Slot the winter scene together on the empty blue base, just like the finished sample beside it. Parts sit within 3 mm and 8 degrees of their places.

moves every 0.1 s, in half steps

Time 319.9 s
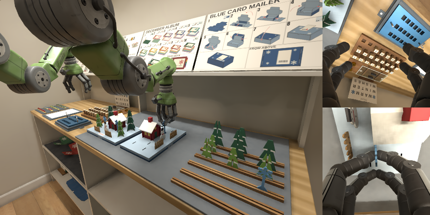C516 R505566421498600502423498563000t518494645i518506646m482504645r482495646e479505348 L381528467500598521401498511085t518550647i518449646m482449646r482551646e382507388

Rt500499500i500500501m500500501r500500501
Rt500499500i500501500m500501500r500499500
Rt500499499i500502499m500501499r500499499
Rt500499500i500502499m500501499r500499499
Rt500495500i500506500m500506500r500494500
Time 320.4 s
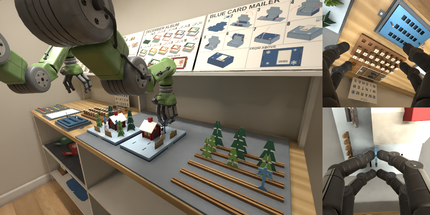C516 R505566421498600502423498563002t518491645i518509646m482507646r482492646e479505348 L382528467500598521401498511085t518550647i518449646m482449646r482551646e382507388

Rt500494501i500506500m500506500
Ri500504500m500505500r500495500
Rt500499500m500503500r500497500
R500496497
R500478497
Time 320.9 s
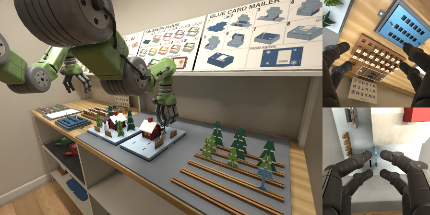C516 R505566421498600502423498563012t518486646i518514646m482514646r482486646e479505348 L381528467500598521401498511085t518550647i518449646m482449646r482551646e382507388

R501456496
R506444492503492503500
R511446483504484504500
R525460463506476506500
R538478445507470507500
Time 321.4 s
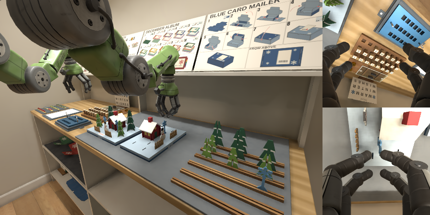C516 R508554418496600505416494555012t518486646i518514646m482514646r482486646e480505345 L381528467500598521401498511085t518550647i518449646m482449646r482551646e382507388

R547492433509466508500
R548496432510464510500
R547500433511466508500
R547500433511466506500
R547500433511466506500
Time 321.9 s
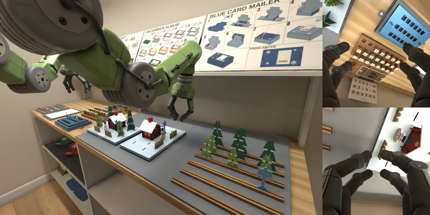C516 R520553401486598512405483525012t518486646i518514646m482514646r482486646e485509332 L382528467500598521401498511085t518550647i518449646m482449646r482551646e382507388

R545500435513466504500
R547500433513466504500
R547500433514466506500
R548500435516466504500
R547500436516466501500
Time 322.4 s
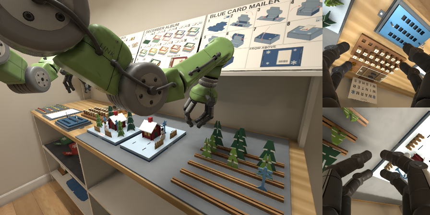C516 R533553384476595519403478491012t518486646i518514646m482514646r482486646e489510323 L382528467500598521401498511085t518550647i518449646m482449646r482551646e382507388

R545500435516468501500
R545500432517468503500
R544500433518468501500
R545498435517468500500
R545500435517468500500
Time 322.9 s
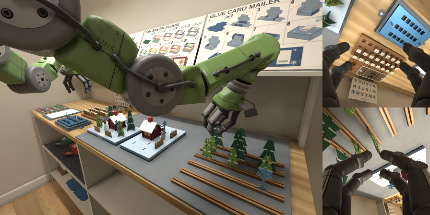C516 R545553367468591526411480460012t518486646i518514646m482514646r482486646e496507317 L382528467500598521401498511085t518550647i518449646m482449646r482551646e382507388

R548498435520468500500
R545500435521468499500
R545500435520468497500
R545500435520470497500
R544498436521472499500
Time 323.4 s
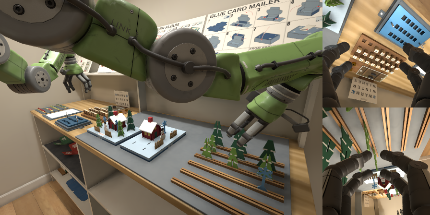C516 R557553350459585533426491433012t518486646i518514646m482514646r482486646e508500311 L382528467500598521401498511085t518550647i518449646m482449646r482551646e382507388

R538500442520474497500
R534500452516478496500
R518500470508488497500
hold
hold
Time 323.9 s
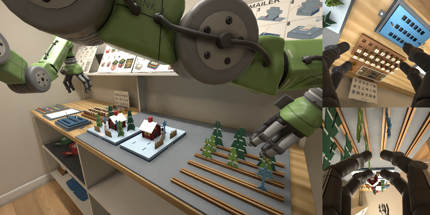C516 R564554340455582536438500422012t518486646i518514646m482514646r482486646e516494307 L382528467500598521401498511085t518550647i518449646m482449646r482551646e382507388

hold
hold
hold
R496500501
hold
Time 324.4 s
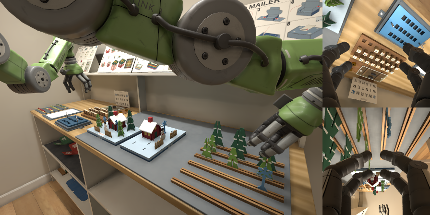C516 R564553340455582536437500422012t518486646i518514646m482514646r482486646e516494307 L382528467500598521401498511085t518550647i518449646m482449646r482551646e382507388

hold
hold
R494510480
R491524463500498500500
R491538466
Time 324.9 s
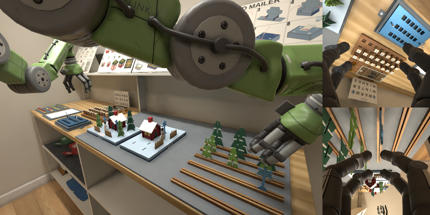C516 R563556337455582536438500422012t518486646i518514646m482514646r482486646e515495305 L382528467500598521401498511085t518550647i518449646m482449646r482551646e382507388

R494544477
R497538489
R499528496
R499514499
hold
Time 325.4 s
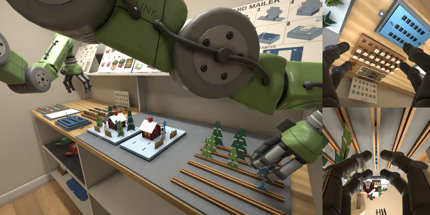C516 R563565334455582535438500421012t518486646i518514646m482514646r482486646e516498304 L382528467500598521401498511085t518550647i518449646m482449646r482551646e382507388

R499498499501500499500
Rt500501500i500498500m500498500r500502500
Rt500504500i500496500m500496500r500504500
Ri500496500r500504500
R497498500t500504500i500496500m500496500r500504500
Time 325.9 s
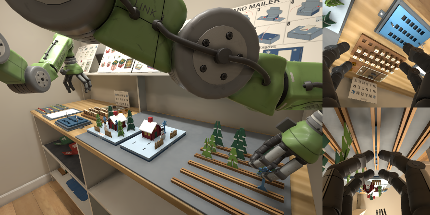C516 R563565334455582536438500421005t518490646i518511646m482511646r482489646e516498304 L382528467500598521401498511085t518550647i518449646m482449646r482551646e382507388

Rt500504500i500495500m500496500r500504500
Rm500496500r500504500
Rt500504500i500495500m500496500r500505500
Rt500505498i500491496m500492497r500508497
Rt500517490i500474484m500475485r500525485
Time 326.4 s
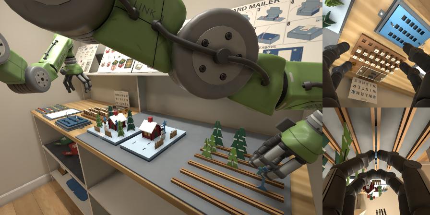C516 R563565334455582536438500421000t518493646i518507647m482506646r482494646e516498304 L382528467500598521401498511085t518550647i518449646m482449646r482551646e382507388

Rt500528482i500460470m500462471r500538471
Rt500530479i500458466m500460467r500540467
Rm500460467r500540467
Rm500460468
R499492499r500540468
R499484499i500458466
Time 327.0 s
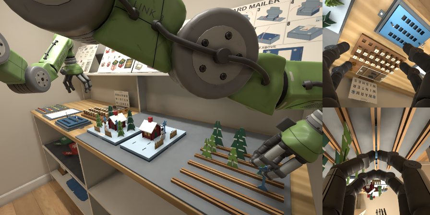C516 R563564334455582536438500421000t518495645i518507646m482504645r482495645e516498304 L382528467500598521401498511085t518550647i518449646m482449646r482551646e382507388

R496466499499504499500
R493448501497510500500
R483436511494520500500
R468434524493530499500
R448448538490534499500
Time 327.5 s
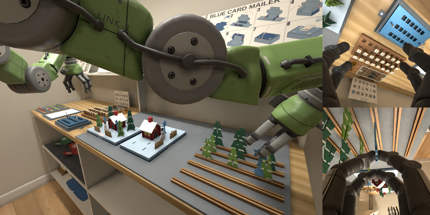C516 R560552337462584539428499431000t518495645i518507646m482504645r482495645e507499304 L382528467500598521401497511085t518550647i518449646m482449646r482551646e382507388

R436468550492536500500
R431486555494536500500
R431496555496536501500
R431500555496536501500
R431500555497536503500
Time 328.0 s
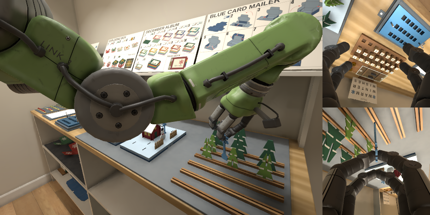C516 R543548351477587543409496459000t518495645i518507646m482504645r482495645e485511305 L382528467500598521401498511085t518550647i518449646m482449646r482551646e382507388

R429500554499536501500
R429500554499536501500
R432498554500536503500
R432498554501536501500
R432500554504538501500
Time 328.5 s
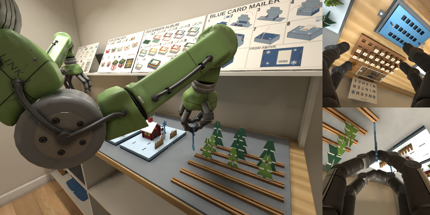C516 R523548367493588547400495495000t518495645i518507646m482504645r482495645e466519302 L381528467500598521401498511085t518550647i518449646m482449646r482551646e382507388

R432500554504538501500
R431498552506536503500
R431498552506536503500
R432500554506536503500
R432500554507536501500
